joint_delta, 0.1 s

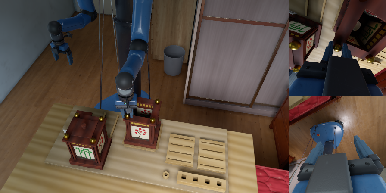R joints 2 -19 128 0 -109 -3, 310 -226 973, 1 0 -100, 0 -100 0, 94. L joints 14 25 83 0 -108 -170, 562 335 1002, 0 0 -100, -41 91 0, 29. Torso joints 816. Base. Camera 1236 724 1940, -63 -28 -72, -40 92 0

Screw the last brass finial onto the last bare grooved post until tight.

R500499501500500500500 L500498500500502512510 B500500500
